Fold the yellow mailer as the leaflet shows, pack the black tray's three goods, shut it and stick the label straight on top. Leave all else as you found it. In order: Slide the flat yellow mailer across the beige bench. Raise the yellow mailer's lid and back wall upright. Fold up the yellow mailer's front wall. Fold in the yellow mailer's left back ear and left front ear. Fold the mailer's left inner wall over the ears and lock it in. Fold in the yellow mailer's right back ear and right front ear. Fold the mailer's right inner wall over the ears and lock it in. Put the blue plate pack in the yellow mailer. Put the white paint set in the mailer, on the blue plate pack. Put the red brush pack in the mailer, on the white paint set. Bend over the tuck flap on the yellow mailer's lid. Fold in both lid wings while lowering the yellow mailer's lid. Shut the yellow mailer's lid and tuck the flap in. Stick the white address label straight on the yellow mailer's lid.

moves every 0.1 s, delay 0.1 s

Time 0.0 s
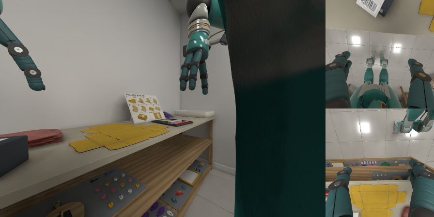C502 R526488333500600500441500419126t500425646i512574647m488574647e598452330 L436490283500600500558500581126t500575645i512426647m488426647e402447219 E447502

hold
R500497500 L500497500
R501491500e498502505 L500490500e501495500
R501483500501500501500e497500508 L501481499501500501500e503489500
R500476500e496493508 L501474500e505482499
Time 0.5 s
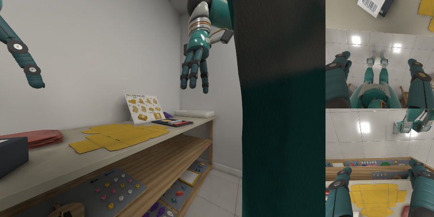C502 R527487333500600500441500419126t500425646i512574647m488574647e598453331 L436489283500600499558500581126t500575645i512426647m488426647e402448219 E447502

R500475499e495489507 L501474499500500501500e506480499
R500479499500500500500e498487504 L500479499e506482498
R500481500500500501500e501483500 L500481500e506480496
R501482500e502482499 L500481500e507479496
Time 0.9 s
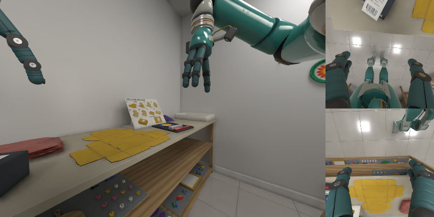C502 R528486332498600501441500419126t500425646i512574647m488574647e597460333 L437488281499600501558500581126t500575645i512426647m488426647e406450217 E447502

R501482499e501482500 L501482500e507481495
R500482499e502479499 L501482500501500500500e509480494
R500481500e503475497 L500481500e511478493
R499482500e503472496 L499483500500500500500e513478493
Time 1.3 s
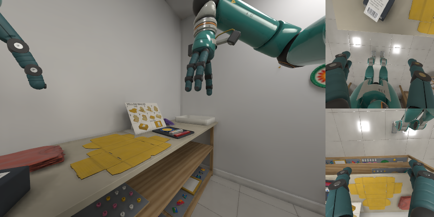C502 R529489331498600501441500419126t500425646i512574647m488574647e599463332 L439490281499600501558500581126t500575645i512426647m488426647e410452214 E447502

R499488500500500499500e504471494 L499491500499500499500e514483494
R498496502499500498500e502478496 L498500501e511492496
R498502502 L498505501499500499500
hold
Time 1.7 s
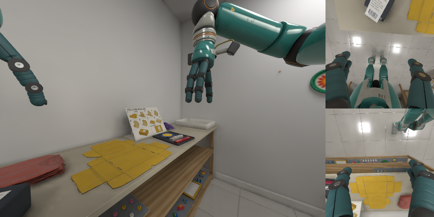C501 R529496331500600500441500419126t500425646i512574647m488574647e600462330 L439498281500600500558500581126t500575645i512426647m488426647e416455211 E447502

L500500501
hold
L501497499500500500500
E535500
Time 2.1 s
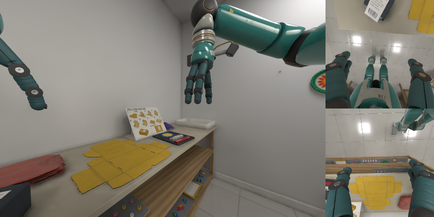C502 R529496331500600500441500419126t500425646i512574647m488574647e600461330 L439499281500600500558500581126t500575645i512426647m488426647e416456212 E447502

hold
hold
hold
hold
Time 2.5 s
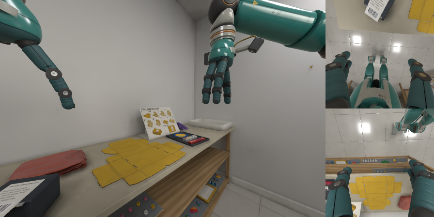C502 R541496327500600500432500427126t500425646i512574647m488574647e611461318 L445499288500600499567500574126t500575645i512426647m488426647e415456222 E454502

L500499500
hold
B501497500
B501494500
B502491500
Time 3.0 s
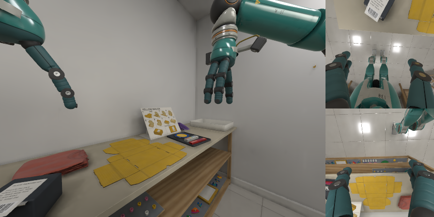C501 R542496327500600500432500427126t500425646i512574647m488574647e612462317 L445498288501600499568500574126t500575645i512426647m488426647e415456222 E454502

B502488500
B503485499
B503482499
B504480499
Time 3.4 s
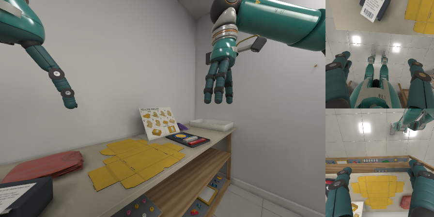C501 R542496327500600500432500427126t500425646i512574647m488574647e611462317 L445498288500600499568500574126t500575645i512426647m488426647e415456221 E454502

B504477500
B505475500
B506472499
B506470499
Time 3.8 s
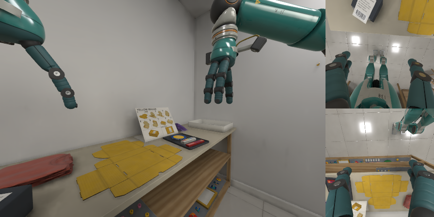C501 R542496327500600500432500427126t500425646i512574647m488574647e611462316 L445498288500600499568500574126t500575645i512426647m488426647e414456221 E454502

B506469499
B506467499
B506465499
B507464499
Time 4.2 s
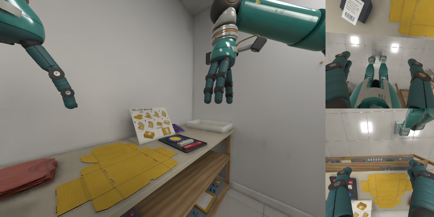C501 R542496327500600500432500427126t500425646i512574647m488574647e611462316 L445498288500600499568500574126t500575645i512426647m488426647e414456221 E454502

B507463499
B507463499
B508462499
B508461499
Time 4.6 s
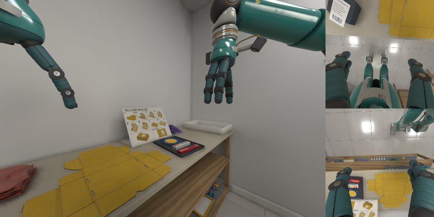C502 R542496327500600500432500427126t500425646i512574647m488574647e611462315 L445498288500600499568500574126t500575645i512426647m488426647e414456220 E454502

B507461499
B507462499
B508462499
B507462499
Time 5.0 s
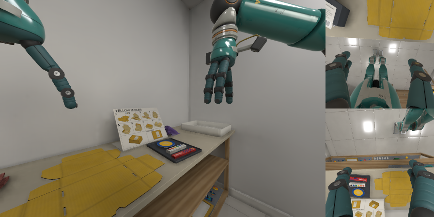C502 R542496327500600500432500427126t500425646i512574647m488574647e610462315 L445498288500600499568500574126t500575645i512426647m488426647e414456220 E454502

B507464499
B507465499
B507466499
B506467500
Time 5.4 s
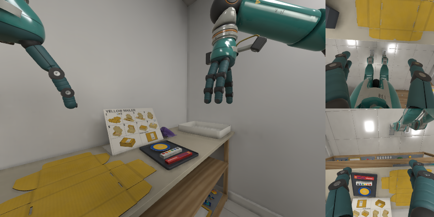C502 R542496327500600500432500427126t500425646i512574647m488574647e612462317 L445498288500600499568500574126t500575645i512426647m488426647e415456222 E454502

B506469500
B505471499
B505474499
B505476499
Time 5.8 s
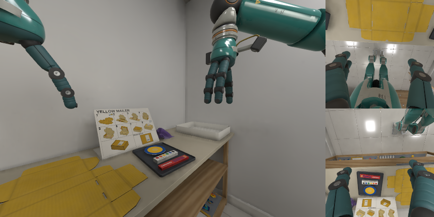C502 R542496327500600500432500427126t500425646i512574647m488574647e611462316 L445498288500600499568500574126t500575645i512426647m488426647e414456221 E454502

B504478499
B504480500
B503483500
B503487500
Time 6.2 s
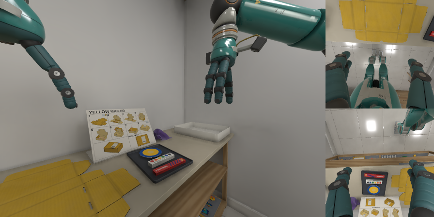C502 R542496327500600500432500427126t500425646i512574647m488574647e611462316 L445498288500600499568500574126t500575645i512426647m488426647e414456221 E454502

B502490499
B501492499
B501495500
hold
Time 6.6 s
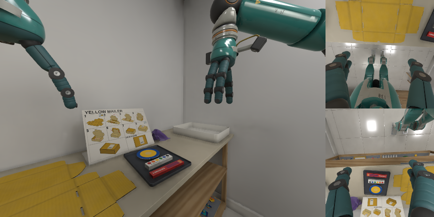C502 R542496327500600500432500427126t500425646i512574647m488574647e612462317 L445498288500600499568500574126t500575645i512426647m488426647e415456222 E454502

hold
hold
hold
hold
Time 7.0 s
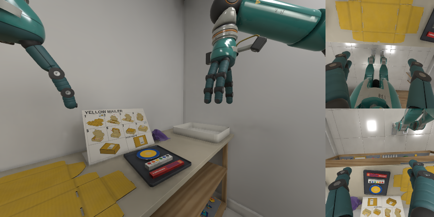C501 R542496327500600500432500427126t500425646i512574647m488574647e612462317 L445498288500600499568500574126t500575645i512426647m488426647e415456222 E454502

hold
hold
hold
E509505
E532518
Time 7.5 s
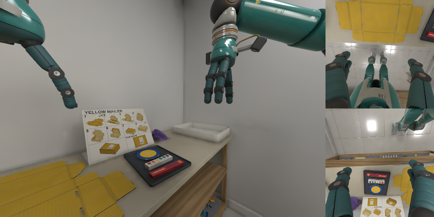C502 R542496327500600500432500427126t500425646i512574647m488574647e612462317 L446498288500600499568500573126t500575645i512426647m488426647e415456222 E454502

E564536
E596554
E618566
E624569
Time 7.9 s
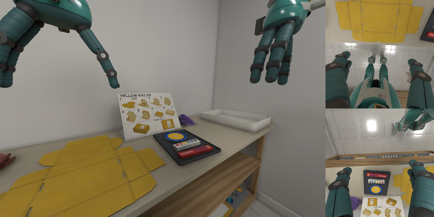C511 R569492311500600500413500450126t500425646i512574647m488574647e633458281 L465495302500600499586500551126t500575645i512426647m488426647e417452248 E471512

E612562
E585547
hold
hold
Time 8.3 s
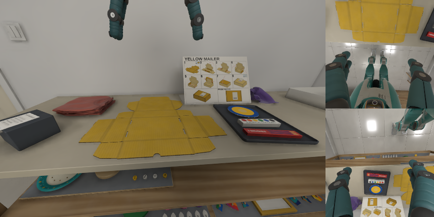C526 R598487273500600500400500494126t500425646i512574647m488574647e642453218 L502489311500600499600500507126t500575645i512426647m488426647e434447284 E497526

hold
hold
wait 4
L500500499
L501501497498499498500
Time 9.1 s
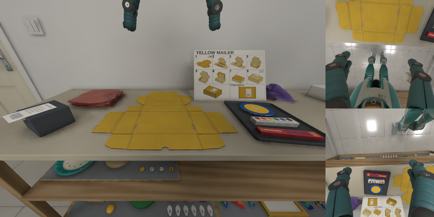C527 R600486269500600500400500499126t500425646i512574647m488574647e642452211 L505489311500600499600500502126t500575645i512426647m488426647e437446287 E500528

L502502495496498497500
L503502493495497495500e495500500
L504502491493497494500e492499499
L504502488491496493500e491501499
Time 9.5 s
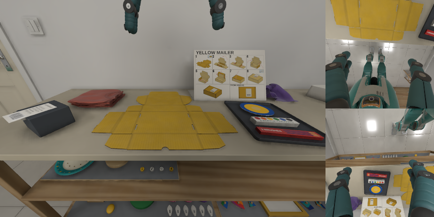C527 R600486269500600500400500499126t500425646i512574647m488574647e642452211 L507489309504600494600496505126t500575645i512426647m488426647e435447288 E500528

L506501485489494491500e489503499
L506499483488493490500e487503499
L507497482486492490500e486504499
L508495481483490489500e485504498
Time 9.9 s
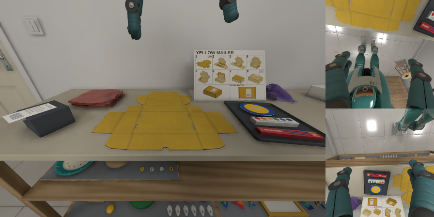C527 R600486269500600500400500499126t500425646i512574647m488574647e642452211 L509490302518596480598484515126t500575645i512426647m488426647e431448287 E500528

L509491480481488488500e483505497
L509487480479487487500e481505497
L509483482477485487500e481506497
L509479485475483488500e480506496
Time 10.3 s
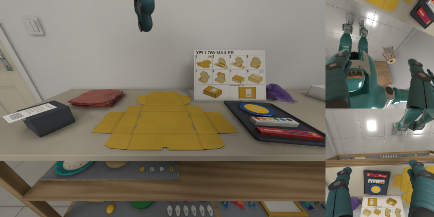C527 R600486269500600500400500499126t500425646i512574647m488574647e642452211 L514485293540582460589475537126t500575645i512426647m488426647e423449286 E500528

L508473488473482488500e479505494
L507470493471481488500e478507493
L505467499469480488500e477507492
L503466506467479489500e477506491
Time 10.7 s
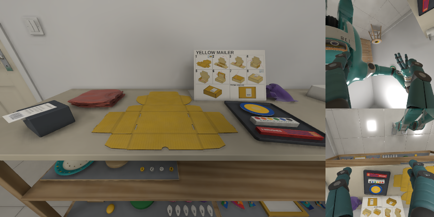C527 R600486269500600500400500499126t500425646i512574647m488574647e642452211 L518473287566553447570482570126t500575645i512426647m488426647e414452283 E500528

L499465513464478490500e477507490
L496465521462478490500e476506489
L492469529461478491500e477506488
L487474536459477492500e477507487
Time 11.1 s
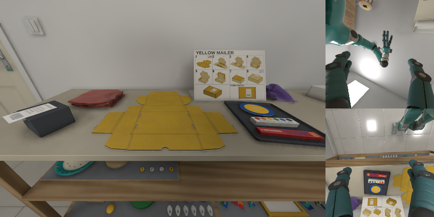C527 R600486269500600500400500499126t500425646i512574647m488574647e642452211 L519457293589513456542517589126t500575645i512426647m488426647e404454279 E500528

L482478541458477492500e476505485
L477489546457478493500e478506486
L473496548456479493500e479505485
L469504548456480493500e479504483
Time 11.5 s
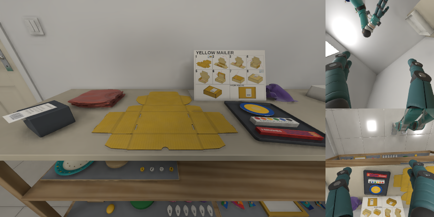C527 R600486269500600500400500499126t500425646i512574647m488574647e642452211 L511447312598485491517568571126t500575645i512426647m488426647e394456273 E500528

L465514546455480493500e480503483
L462524542455481494500e481503482
L461532536456482494500e482503482
L460536530457482493500e483501482
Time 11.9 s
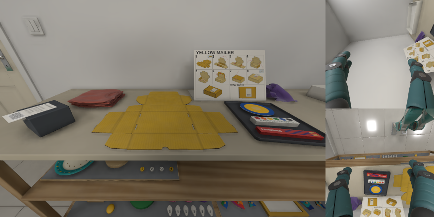C527 R600486269500600500400500499126t500425646i512574647m488574647e642452211 L496453333593484533512598515126t500575645i512426647m488426647e386457265 E500528

L460543522457483493500e484502482
L462544513459485493500
L463545506460486493500
L466547499461487493500
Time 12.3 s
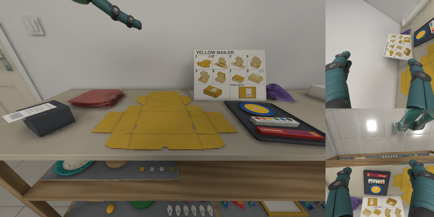C527 R600486269500600500400500499126t500425646i512574647m488574647e642452211 L478471343580505560526586457126t500575645i512426647m488426647e379458257 E500528

L469543492464487494500e489500483
L473540487466489494500e489503484
L476538483468490494500e491500485
L480533479471491494500
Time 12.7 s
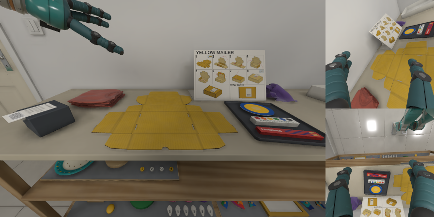C527 R600486269500600500400500499126t500425646i512574647m488574647e642452211 L464492340570533563545548425126t500575645i512426647m488426647e374457249 E500528

L483528478473491494500
L486526478475492495500
L489520479478494496500
L491516481481495496500
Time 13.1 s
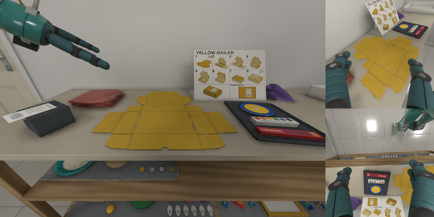C527 R600486269500600500400500499126t500425646i512574647m488574647e642452211 L456506330566552555559510420126t500575645i512426647m488426647e371457243 E500528

L493513483485496496500
L495510485488496497500
L497507489491497498500
L498504493494499499500
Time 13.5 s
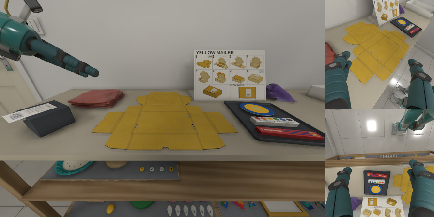C527 R600486269500600500400500499126t500425646i512574647m488574647e642452211 L453512322566560545564487425126t500575645i512426647m488426647e369456240 E500528

L499502496496500499500
hold
hold
L500500501
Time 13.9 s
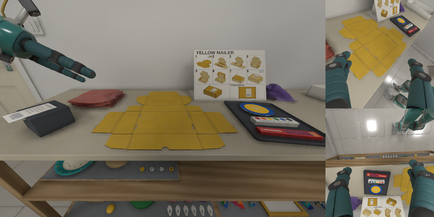C527 R600486269500600500400500499126t500425646i512574647m488574647e642452211 L453513320567562542565481426126t500575645i512426647m488426647e369456239 E500528

R499500500
R497501500499499502500
R493503500499497504500
R488504499498496506500
R483505498498494509500
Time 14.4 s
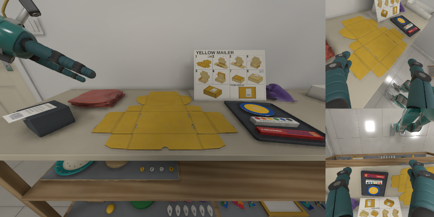C527 R599487269497600499400497497126t500425646i512574647m488574647e642452211 L453513320567562542565481426126t500575645i512426647m488426647e369456239 E500528

R479505498498493512500
R475505498497492514500e501504504
R471504497496492517500
R467502497496492520500
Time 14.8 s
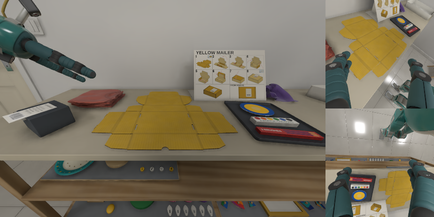C527 R589489268481598494403480487126t500425646i512574647m488574647e642452212 L453513320566562542565481426126t500575645i512426647m488426647e369456239 E500528

R464500497497492522500e501503502
R461496498497493524500e501504505
R460491499497495526500e501505505
R460486501497497528500e501504504
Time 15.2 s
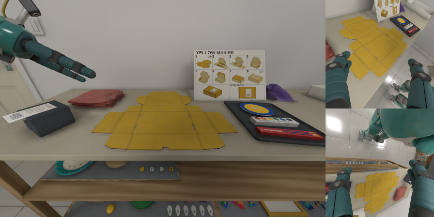C527 R570488266448584484419445478126t500425646i512574647m488574647e642453214 L453513320566562542565481426126t500575645i512426647m488426647e369456239 E500528

R461482505498500530500e501506504
R464478510498503530500e502506503
R468475516497506530500e502505504
R472473523497510530500e501505506
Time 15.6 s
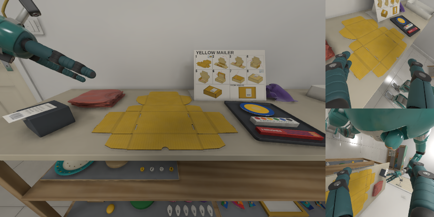C527 R553479269417552482451415481126t500425646i512574647m488574647e642455216 L453513320566562542565481426126t500575645i512426647m488426647e369456239 E500528

R479474531496515529500e501506505
R487475539494519527500e501506505
R494478545492522524500e500505507
R501483550490523521500e501505507
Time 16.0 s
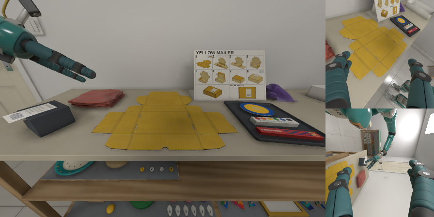C527 R545468281401517499483402494126t500425646i512574647m488574647e642456219 L453513320566562542565481426126t500575645i512426647m488426647e369456239 E500528

R508488552486524519500e500505508
R513494552483524517500e500504508
R516500551481523515500e500504509
R517507548478522514500e500504510
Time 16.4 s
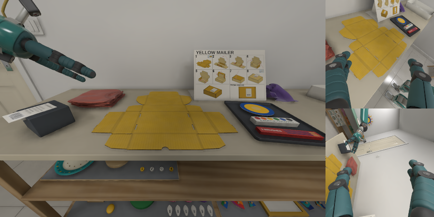C527 R548462307408491537516403518126t500425646i512574647m488574647e642458222 L453513320566562542565481426126t500575645i512426647m488426647e369456239 E500528

R518514544475520513500e499502510
R517519539474517511500e498502510 Le500496499
R515524534474515510500e498503511
R512527527474514509500e498502510 L500499500
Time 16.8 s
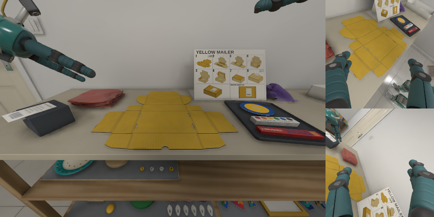C527 R556469327424496565541420543126t500425646i512574647m488574647e641459227 L453513320566561542565481426126t500575645i512426647m488426647e369456239 E500528

R509536522472512508500e497500512
R506535515472509507500e496498511
R503535509473507505500e496498509
R501537503473506505500e496498509
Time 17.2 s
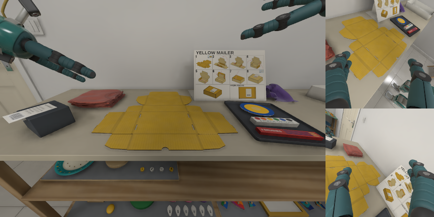C527 R560485335435518574558448563126t500425646i512574647m488574647e640459232 L453513320566562542565481426126t500575645i512426647m488426647e369455239 E500528

R499532498475504504500e496496507
R497531493476503504500e496497509
R495528490477501503500e496497509
R494522489479500503500e497495507
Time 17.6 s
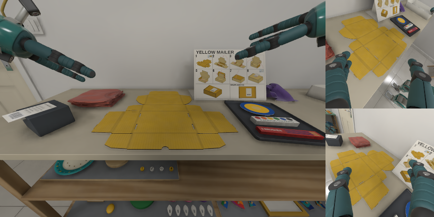C527 R559500333437540567564478573126t500425646i512574647m488574647e639458236 L453513320566562542565481426126t500575645i512426647m488426647e369456239 E500528

R493522487480500503500e496497509
R493517487483500503500e498496505
R493513487485500503500e498495504
R494511487487499502500e498496504
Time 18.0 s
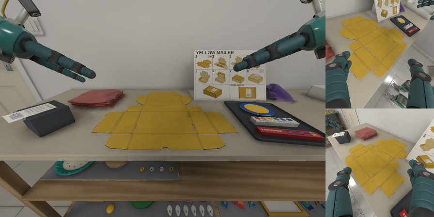C527 R556509327435555553565503576126t500425646i512574647m488574647e637457239 L453513320567562542565481426126t500575645i512426647m488426647e369456239 E500528

R494509489489499502500e499498503
R495507491491499501500e499498503
R497503493493499501500e499498502
R498503495495499501500e499498502
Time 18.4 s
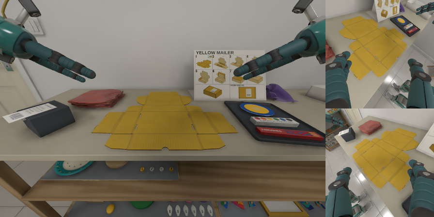C527 R554513322433561543564516575126t500425646i512574647m488574647e636455241 L453513320567562542565481426126t500575645i512426647m488426647e369456239 E500528

Re500498500
hold
R500500500
hold
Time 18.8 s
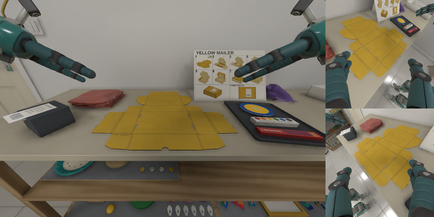C527 R553513321433562541563519575126t500425646i512574647m488574647e636455241 L453513320567562542565481426126t500575645i512426647m488426647e369456239 E500528

hold
R498506509501501501500t500506500i500494500m500494500 L502506509501498500500t500494500i500506500m500506500
R496513520501503502500t500512500i500488500m500488500 L505513520502497499500t500488500i500512500m500512500
R493522533501504502500t500511500i500489500m500489500 L507522533502496497500t500488500i500512500m500512500
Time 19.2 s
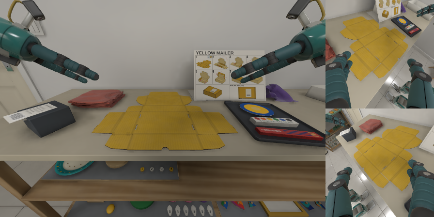C527 R553515324432561542564519575125t500428646i512570647m488570647e636456243 L453515323566561544566481427125t500572646i512430647m488430647e370456241 E500528

R491526541502505503500t500510499i500490499m500490499 L508527541502495497500t500490500i500511500m500511500
R490529544502506503500t500507500i500490500m500490500 L509530543502495497500t500493500i500510500m500510500
R491529543503506503500t500506500i500496500m500496500 L509530543503495497500t500495500i500504500m500504500
R492532540503505503500t500505500i500495500m500495500 L508532540503495498500t500495500i500504500m500504500
